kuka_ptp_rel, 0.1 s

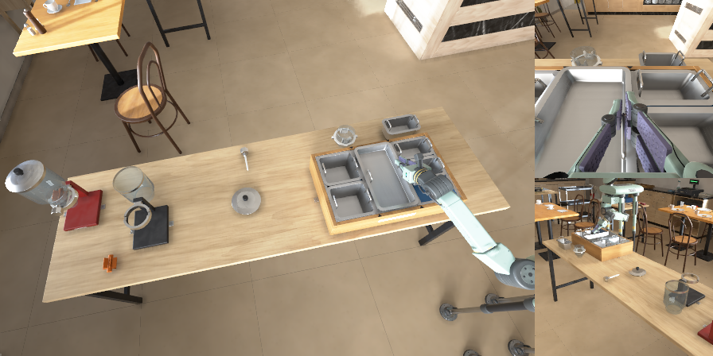R joints -96 87 73 76 76 56 26, 733 519 160, 81 -1 -59, -1 -100 0, 5. Torso joints 561. Base. Camera 206 1133 1194, 49 -3 -87, -19 -98 -7

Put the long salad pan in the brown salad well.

PTP_REL {A1 -0.18, A2 0.25, A3 0.39, A4 0.50, A5 0.50, A6 -0.21, A7 -0.78}
GRIP(0.0)
